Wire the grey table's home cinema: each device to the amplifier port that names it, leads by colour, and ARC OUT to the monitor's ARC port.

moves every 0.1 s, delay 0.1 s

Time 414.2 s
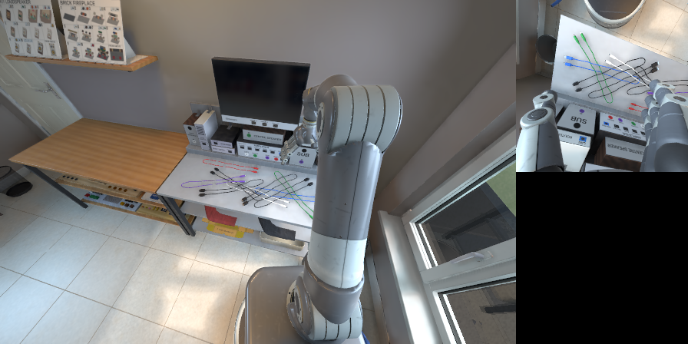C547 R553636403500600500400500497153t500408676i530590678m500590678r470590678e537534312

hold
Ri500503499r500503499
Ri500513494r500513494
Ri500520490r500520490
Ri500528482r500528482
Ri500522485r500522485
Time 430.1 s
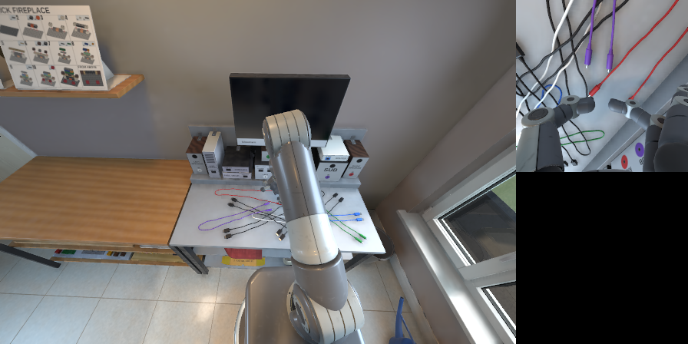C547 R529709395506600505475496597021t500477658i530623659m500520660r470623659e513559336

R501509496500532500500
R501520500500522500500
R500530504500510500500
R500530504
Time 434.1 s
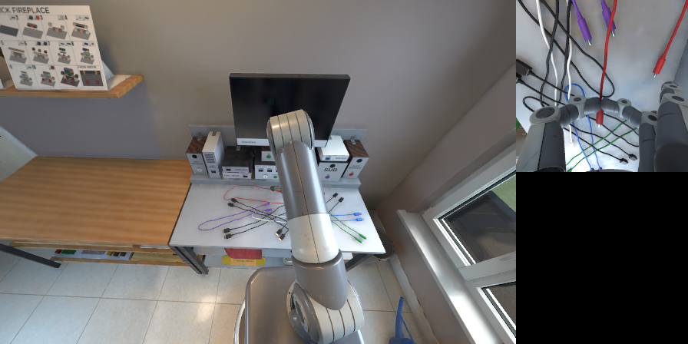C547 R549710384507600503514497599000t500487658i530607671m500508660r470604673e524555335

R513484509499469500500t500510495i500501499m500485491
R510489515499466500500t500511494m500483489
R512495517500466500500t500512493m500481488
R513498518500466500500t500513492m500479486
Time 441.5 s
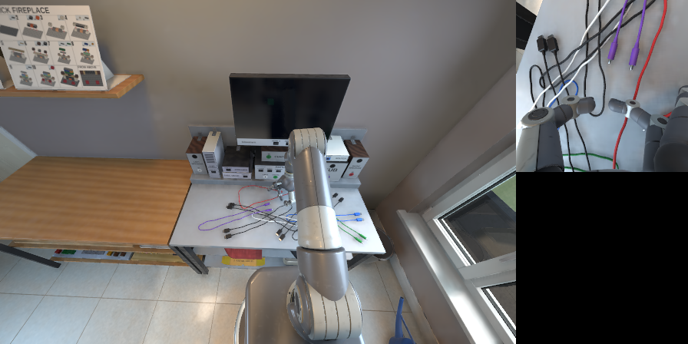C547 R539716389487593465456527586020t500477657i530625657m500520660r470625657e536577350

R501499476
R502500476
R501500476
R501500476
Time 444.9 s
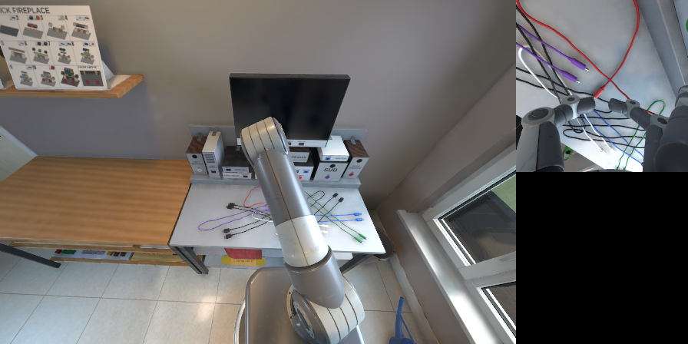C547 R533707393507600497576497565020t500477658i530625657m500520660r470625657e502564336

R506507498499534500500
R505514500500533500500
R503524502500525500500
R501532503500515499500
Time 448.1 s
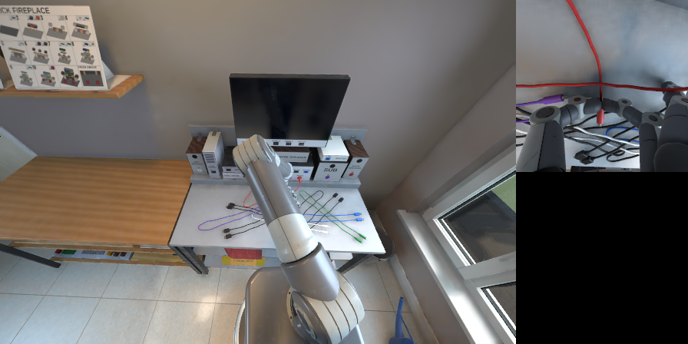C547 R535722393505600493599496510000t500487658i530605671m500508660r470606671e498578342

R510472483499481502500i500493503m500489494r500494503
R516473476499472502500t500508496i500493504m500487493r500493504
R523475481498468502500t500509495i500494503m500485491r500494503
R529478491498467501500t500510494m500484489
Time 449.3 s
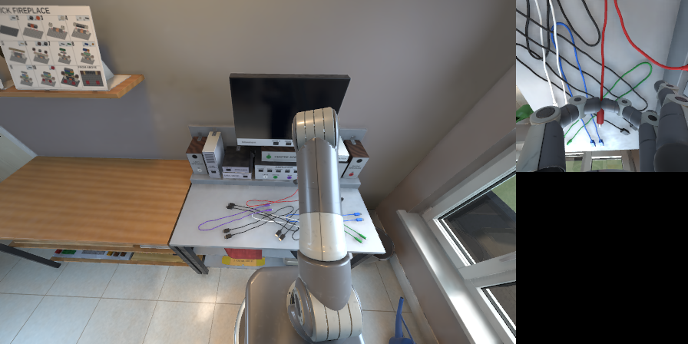C547 R581703388510599498509501600000t500487658i530597676m500508661r470595676e541557338

R547500508500466499500i500501499r500500501
R547500508500467499500
R548500509501467498500
R547500510501466498500i500498500r500499500e543507492
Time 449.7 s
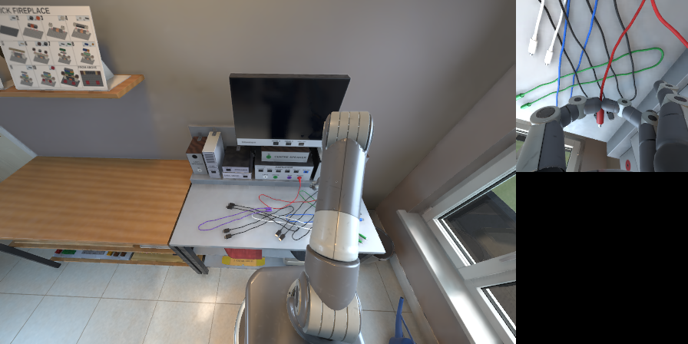C547 R602703392512599503458502591000t500487658i530597676m500508661r470596676e560559336

R547500510501466499500e544510490
R547501511501467499500
R548501512502467499500
R548501514502466499500
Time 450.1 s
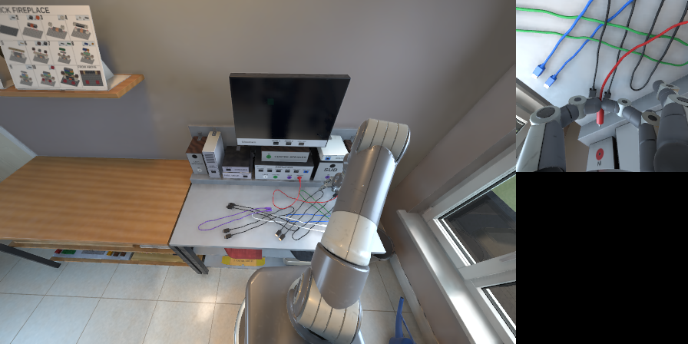C547 R623703397510599510418503558000t500487658i530595676m500508661r470595676e580565331

R548502517502466499500
R547503519502466500500
R543504522502469500500
R537504524502472499500
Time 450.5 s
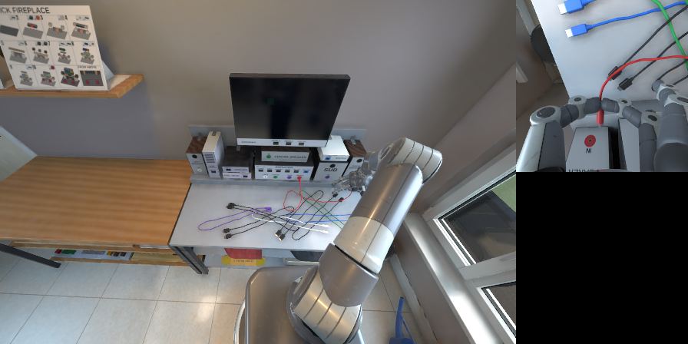C547 R644704404503599516400502509000t500487658i530595676m500508661r470595676e600580326

R525504524502477499500
R514503522501484499500
R506503518501491499500
R501503514
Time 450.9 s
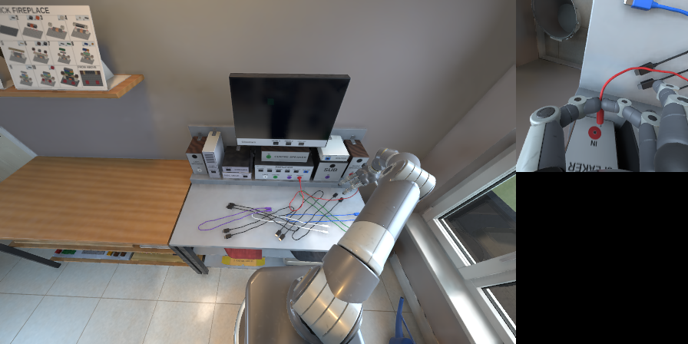C547 R654705414499598517402502479000t500487658i530595676m500508661r470595676e604596329

R500502508t500511493i500499501m500482488r500499501
Rt500508496i500498501m500487493r500498501
R499500500t500507497m500489494
Ri500499500r500499500
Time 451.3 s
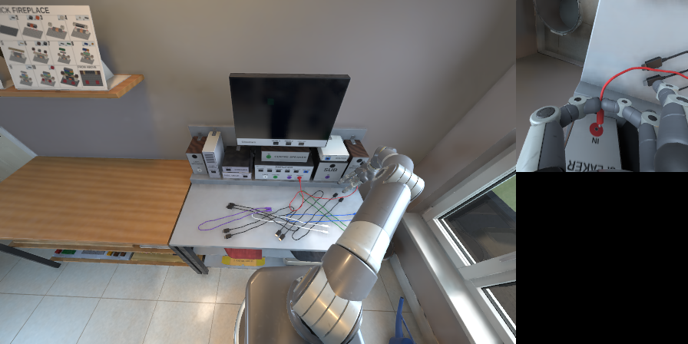C547 R654706417499598518403503478000t500487658i530594676m500508661r470594677e603598330

Rt500507496r500501500
hold
hold
R502500507499497498500
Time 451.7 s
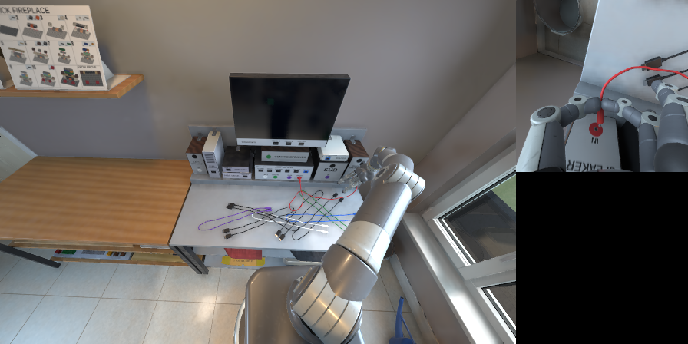C547 R654706417499598518403503478000t500487659i530593676m500508661r470595677e603598330

R504501513497494496500
R503503512497495496500
R501503508
R500501505
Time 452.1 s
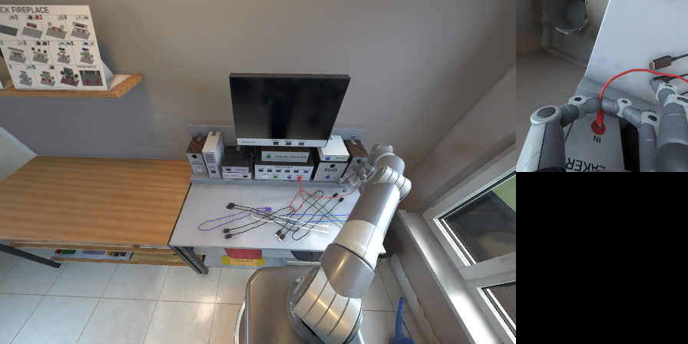C547 R655707422502599515404507471000t500487659i530593676m500508661r470594677e600606335

R501501505500500499500
R500502505
R499501505
R499499504
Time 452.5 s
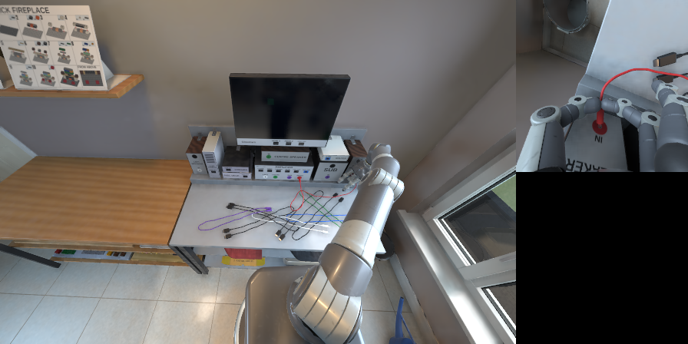C547 R655708424503599515404507471000t500487659i530593676m500508661r470594677e599610336

hold
Rt500508495i500502500m500487492r500500499
Rt500509494m500485490
Rt500510494i500501500m500484490
Rt500509494m500485490
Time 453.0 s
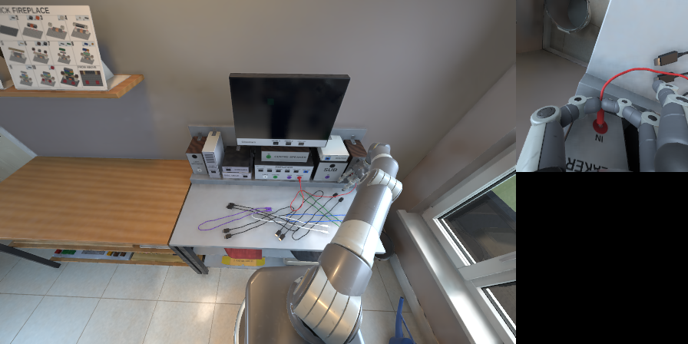C547 R655708424503599515404507471000t500487659i530595676m500508661r470594676e599611337

Rt500508495m500487492
R497496501t500507496m500488493
R495494500t500506496m500490494
R493493500m500491494
R493492501t500505497m500491495
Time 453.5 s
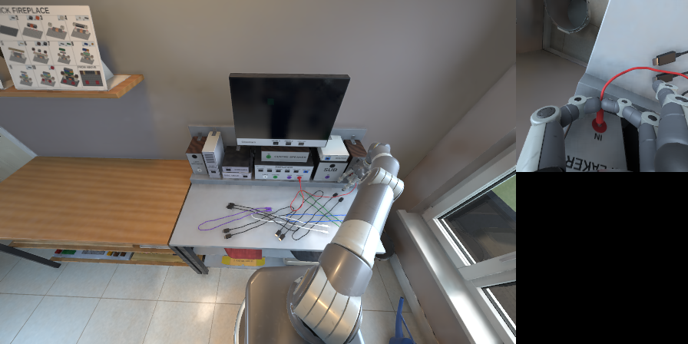C547 R654707423503599514404507471000t500487659i530595676m500508661r470594676e599607336

R492492502m500492495
R492492503m500492496
R492493504m500493496
R492494506i500501499r500501500
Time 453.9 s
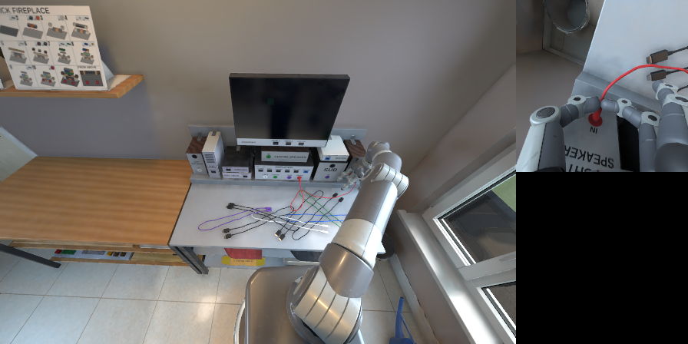C547 R652704423503599514404507472000t500485660i530595676m500508661r470594676e598602336

R493495509i500502499r500502500
R494496512r500502499
R495496515t500506496i500503499m500494497r500503499
R494495517i500503499
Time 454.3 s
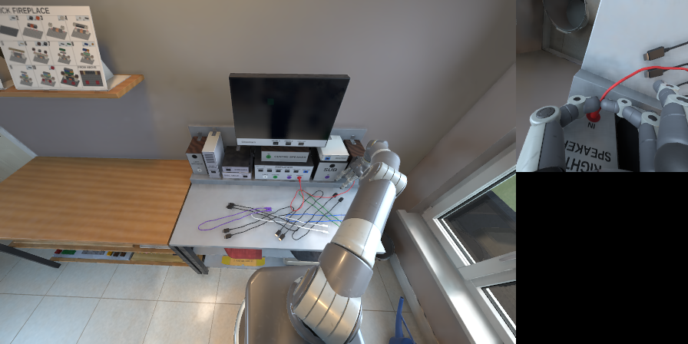C546 R651704425503599513404507472000t500485660i530596675m500508660r470596675e597605338

R494495517r500502499
Rt500505496
R492494517
hold
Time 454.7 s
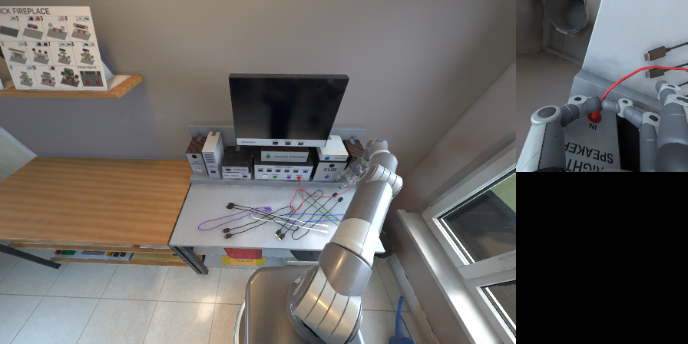C546 R651704426503599513404507472000t500487660i530599675m500510660r470599674e597606338

R492494516i500501499r500501500
R494496512501499500500t500502497i500507496m500496498r500506497
R497497507t500498497i500516490m500502499r500518489
R499498504500499500500t500495498i500516490m500507500r500514491
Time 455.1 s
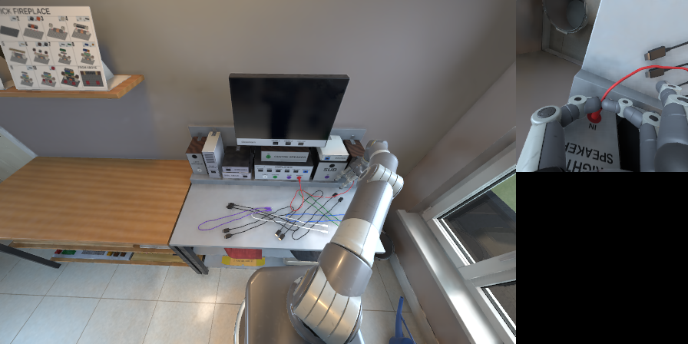C546 R651704425503599513404506473000t500486660i530602673m500510660r470602673e597605338

R500499502500500500500t500494498i500516489m500508500r500511493
R501498501t500494499i500513490m500508501r500509494
R501495501m500503500r500510492
R501489496t500496500r500511491
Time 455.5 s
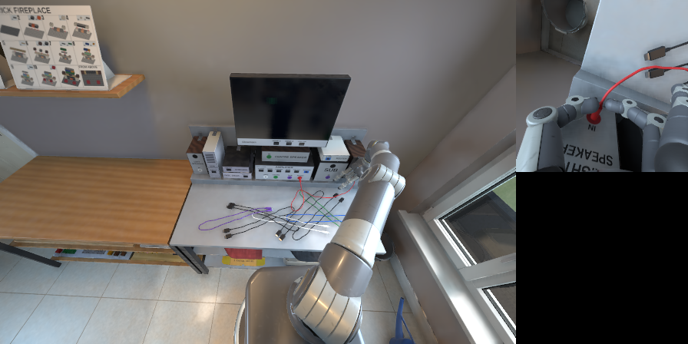C547 R652704424503599514404506473013t500481658i530621660m500517660r470618662e598605336

R499483490499501500500t500496500m500503500r500510491
R493479482499505500500t500497500r500505495
R484481476499509500500r500499500
R471485476500513501500r500497503
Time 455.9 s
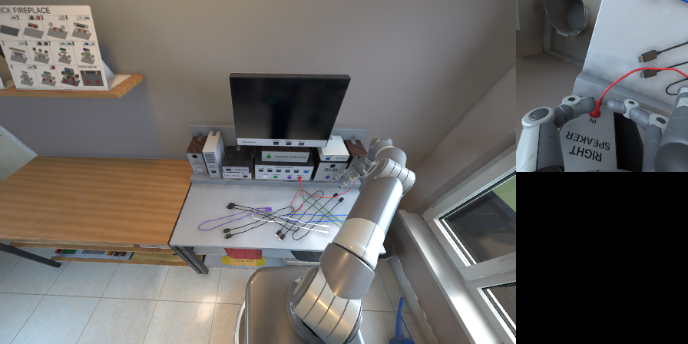C547 R650697418504599513403507478019t500478657i530624657m500520660r470627655e597588332

R458491478499516501500r500501499
R451496482498518501500
R448499485499518502500r500502498
R449500486499518502500
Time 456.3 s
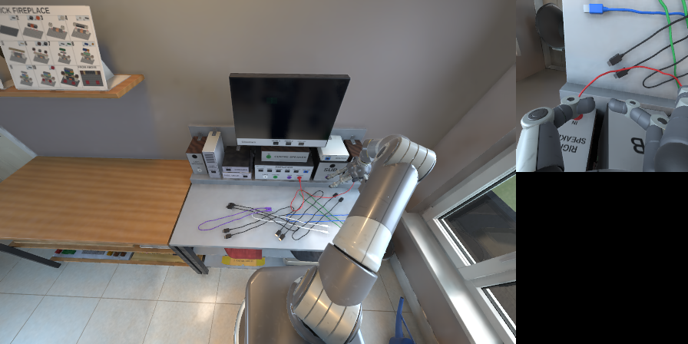C547 R631693410506599511400506503021t500477657i530624657m500521660r470624658e587568329

R449500486499518502500
R448500488499518501500e464478505
R448500489499519501500e462481506
R448501489499519502500
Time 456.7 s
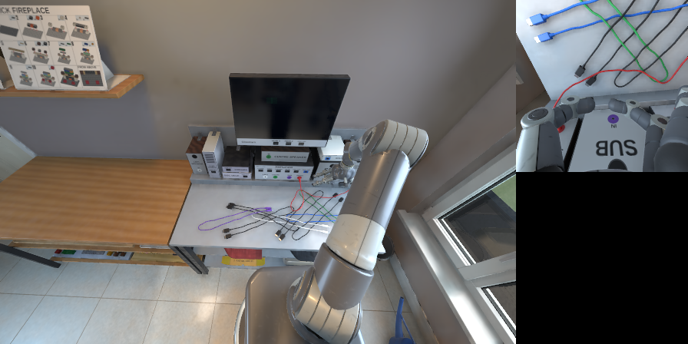C547 R605694404507599509406504534021t500477657i530624657m500521660r470623659e572558331

R449502489499519502500
R449502490499519501500
R448502490499519501500
R448502490500519502500
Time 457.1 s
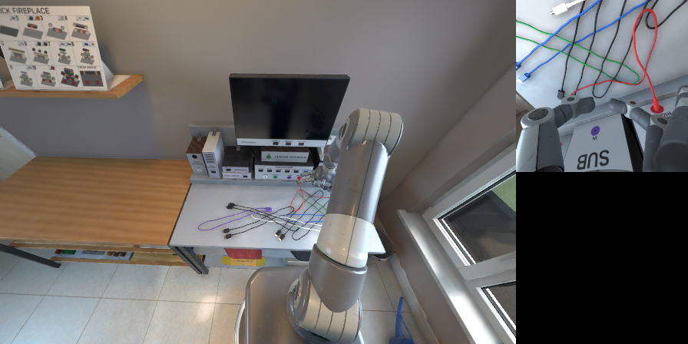C547 R585695400508599507418502557021t500477657i530624657m500521660r470623659e556553332

R449502490500519502500
R449503490500519501500
R449503491500518501500
R449504491500518501500
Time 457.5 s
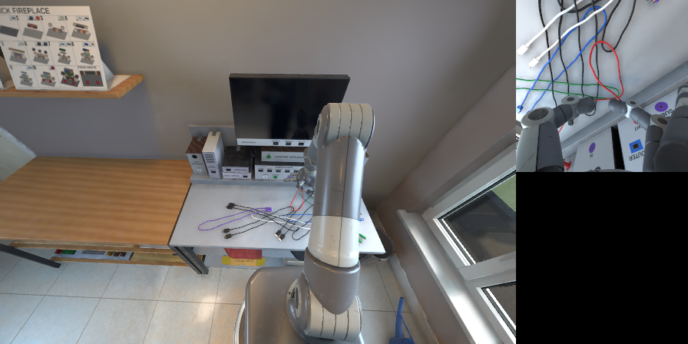C547 R562696396507600506438500579021t500477657i530624657m500521660r470623659e540550332

R449504491500519501500
R448504491500519501500
R449504491501518501500
R449505491501518501500e461503494
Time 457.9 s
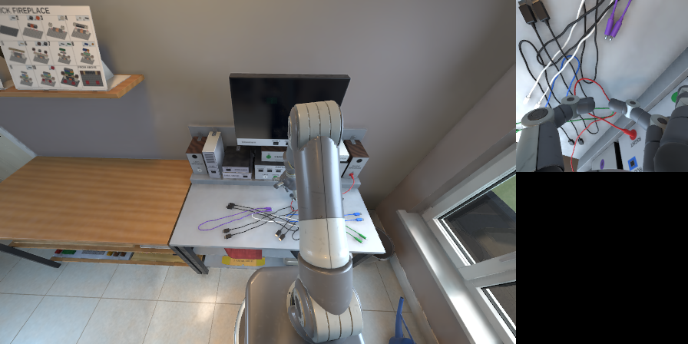C547 R539697392507600504464499593021t500477657i530624657m500521660r470623659e524550330

R449506491501518501500e461505494
R450507492501517501500e464506494
R454508493500516501500
R465509495500514501500
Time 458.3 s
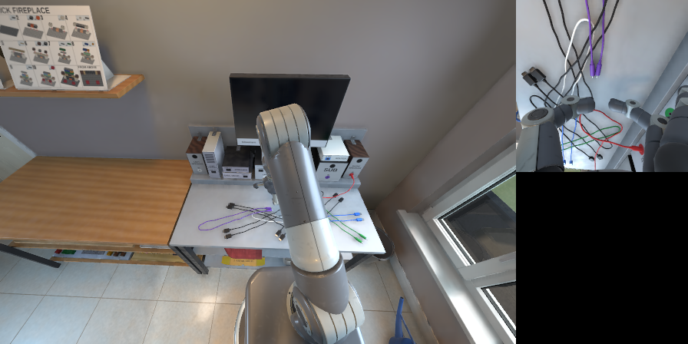C547 R515701388507600503494497600021t500477657i530624657m500521660r470623659e507552328

R477511496501511500500
R489512497501507500500
R497511499
R500508501
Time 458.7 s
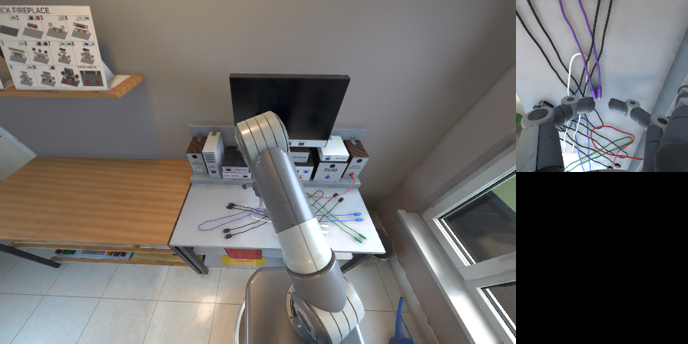C547 R508705387508600503506496600021t500477657i530624657m500521660r470623659e501556328

hold
hold
hold
hold
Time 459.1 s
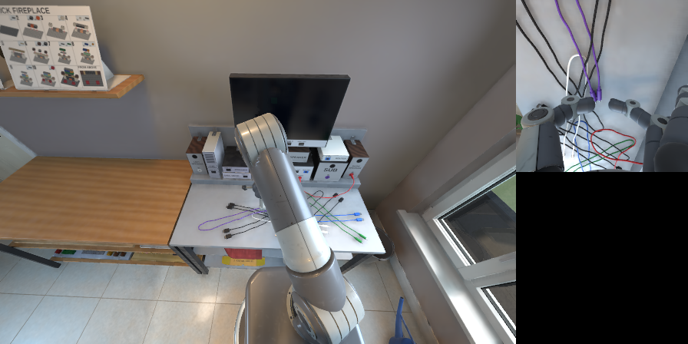C547 R508707387507600503505496600021t500477657i530624657m500521660r470623659e501557329

R503510499498500501500t500502501m500497500r500502498
R505521499496501501500t500502500m500497499r500501499
R507529500496502500500t500506498i500495504m500490496r500499501
R506530500496502500500t500502499i500500499m500497499r500502498
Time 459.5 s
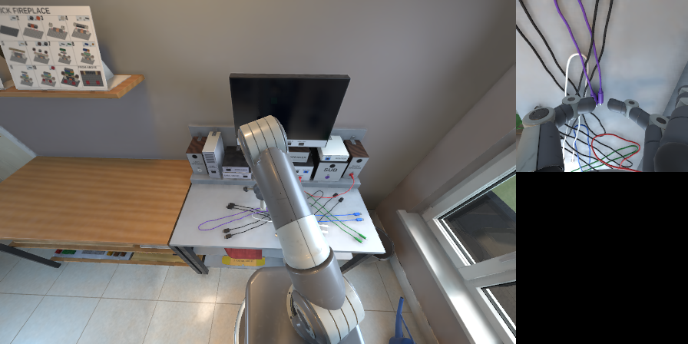C547 R510715387507600498507501600015t500479658i530624658m500517659r470622660e502563334

R504526499t500506497i500496504m500491496r500499500
R502520499t500500501i500503497m500504502r500503497
R501514499500500500500m500504502r500505496
R500509499r500505496
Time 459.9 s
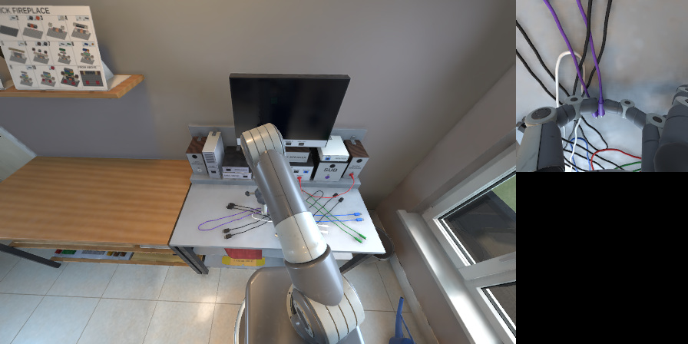C547 R511724387507600496508504600010t500482657i530621660m500515659r470620661e503570340

Ri500505496r500505496
Rt500498502i500503497
Ri500504497
Rt500502502i500503497m500496500
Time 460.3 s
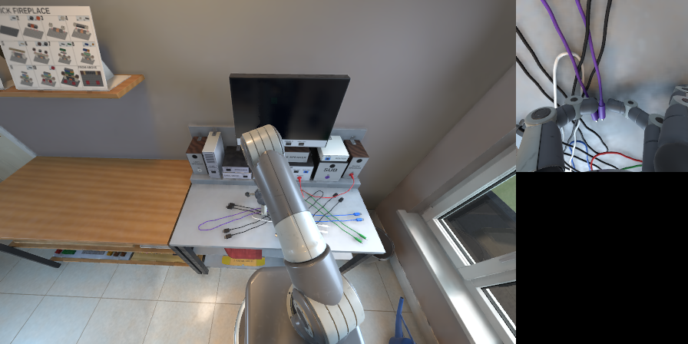C547 R511725387507600496508504600012t500482656i530621660m500517660r470623658e503570340

Rt500503502m500495500
hold
Rt500503501m500495500
Rt500499500m500497498r500501499
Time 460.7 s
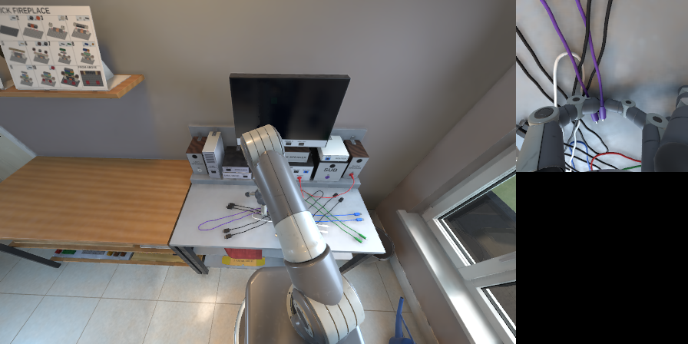C547 R511725386507600496508504600006t500485657i530624657m500514661r470623659e503571340

Rt500504497i500495505m500489493r500498501
R501502500t500509494i500493506m500482488r500495504
Rt500511494i500493506m500480488r500492506
Ri500492506m500479487r500493505
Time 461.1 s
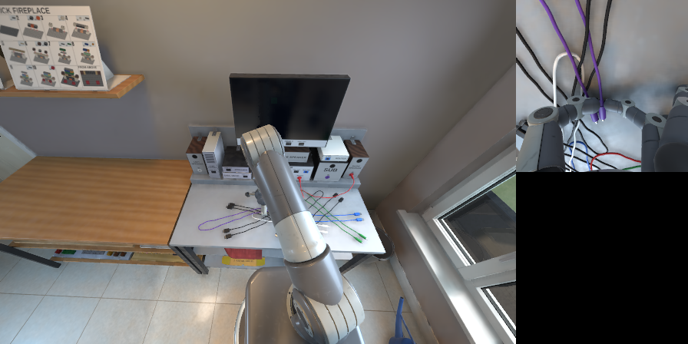C547 R511725387507600496508503600006t500485657i530621660m500513660r470616665e503571340

Ri500492506r500494504
Rt500512494i500492506r500496503
Rt500510496i500492506m500487493r500497502
R500502497t500510496i500492506m500486493
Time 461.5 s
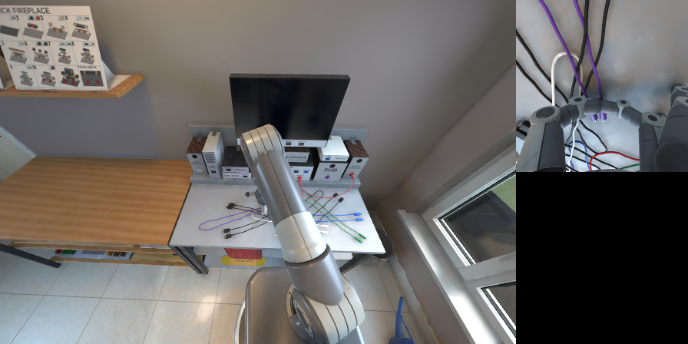C547 R511725387507600498508501600000t500488655i530616664m500506656r470611668e503570340

Rt500510495m500486492
Rt500510495i500492505m500484491r500498501
Rt500511494i500492505
Ri500492505
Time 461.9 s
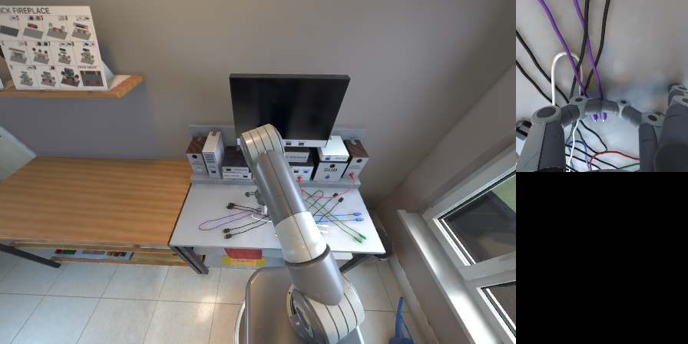C547 R511725387507600499508501600000t500489656i530613666m500506657r470608670e502570339

Ri500492505
Ri500492505
R500502497i500492505m500483490
Ri500492505
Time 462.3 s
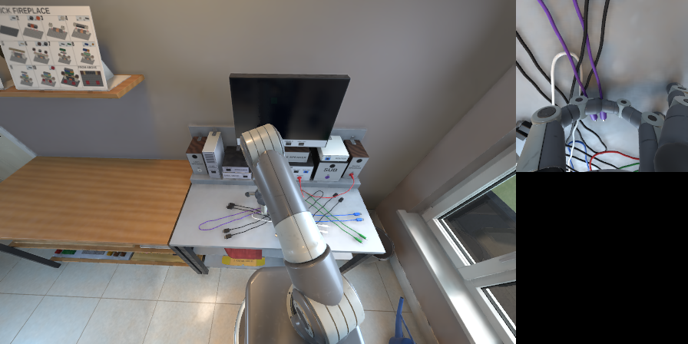C547 R511724387507600499508501600000t500489656i530612667m500506658r470607671e503569339

Ri500492505
R500500500500500500500i500492505
hold
Ri500492505
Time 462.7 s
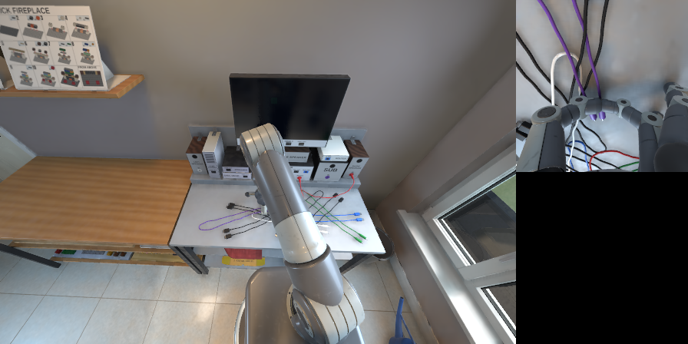C547 R511724387507600500508499600000t500489656i530608669m500506658r470604673e502569339

Ri500492505
Ri500492505
R500499499t500510494i500494503m500485490r500505497
R500491498t500503497i500500499m500493495r500507496
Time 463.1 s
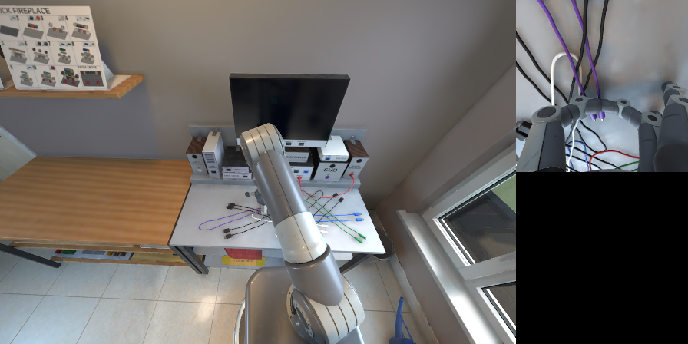C547 R511724388507600500508499600000t500489656i530606671m500506658r470603673e503569339

R499483495497500501500t500493500i500506496m500507500r500512492
R496478487496500504500t500486502i500519487m500516502r500516488
R493478477494500507500t500486502i500519486m500516503r500513490
R490479466492499511500t500491501
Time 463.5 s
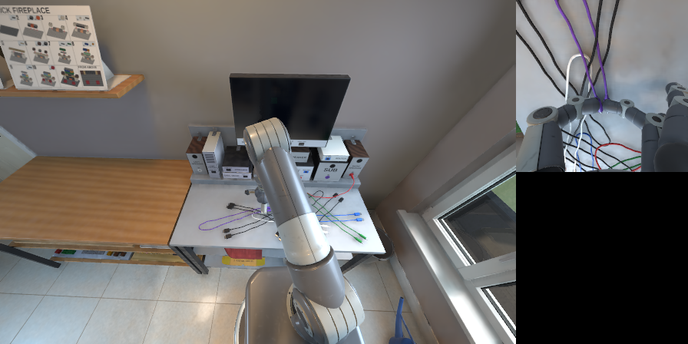C547 R509715381501600495508505600016t500480657i530619662m500518659r470617664e508561335

R488482458490499513500i500506495m500504501r500505496
R487488455489500514500t500499500r500505496
R486495456489500514500r500505496
R488500462491500512500t500501501m500499500r500504496
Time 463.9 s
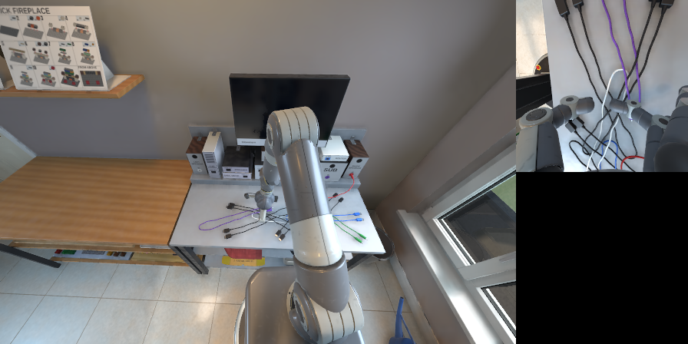C547 R502710362482596481504520598024t500476657i530625657m500522660r470622660e522554334

R491504471493500510500
R495510483495500506500r500502498
R498515494497500503500t500501500m500499500
R499514502
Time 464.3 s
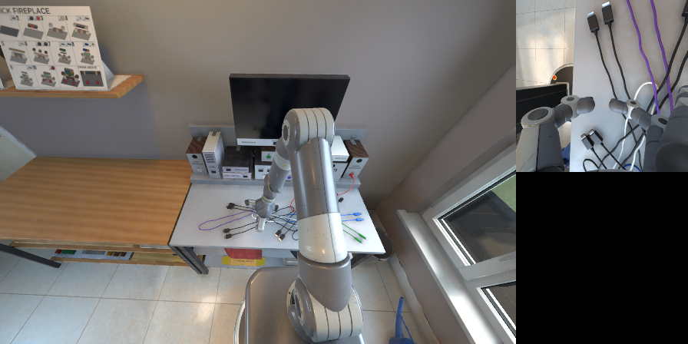C547 R500714354473593474501527596022t500477658i530625657m500521660r470625657e529557338

R501509508
R502504513
R502499515
R501489510
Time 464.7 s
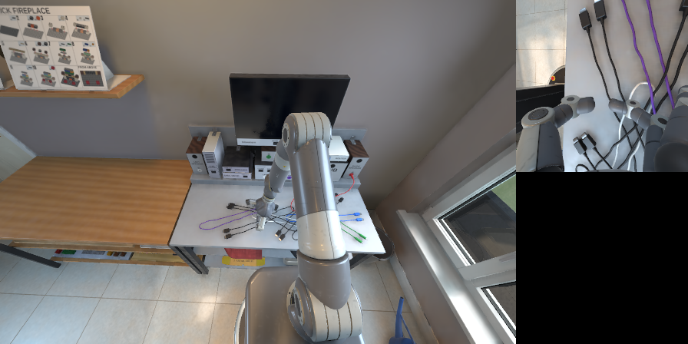C547 R500716359472592474502528596021t500477658i530625657m500521660r470625657e529560340

R501480508501499499500
R503480517505496495500
R506485530509493492500
R508492541512490489500
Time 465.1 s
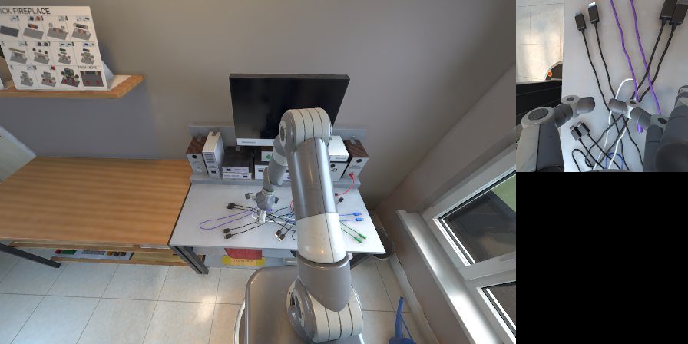C547 R502708367479596479497520598021t500477658i530625657m500521660r470625657e525555335

R510497546514489486500
R509499545514489486500
R508500540513490488500
R507501530510492491500
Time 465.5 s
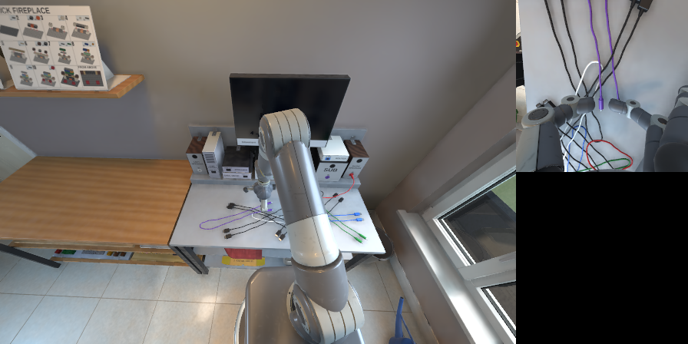C547 R507707387500600497484503599021t500477658i530625657m500521660r470625657e512556333

R504500520507495494500
R502500510504497496500
hold
hold
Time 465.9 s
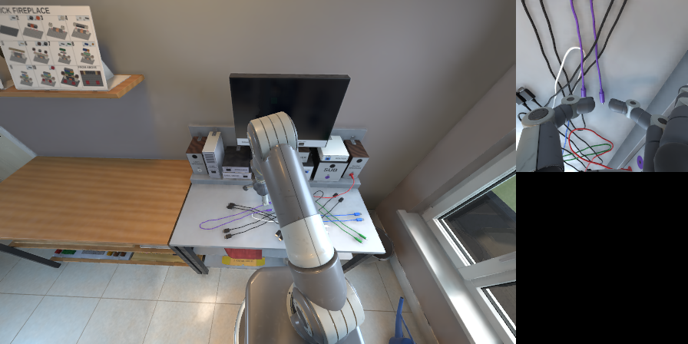C547 R508707392506600503479498598021t500477658i530625657m500521660r470625657e508558333

hold
hold
R503509501500494500500
R506518502501488501500t500503499i500498502m500495498r500498502
R508525504501483501500t500502500i500499500m500498500r500499500
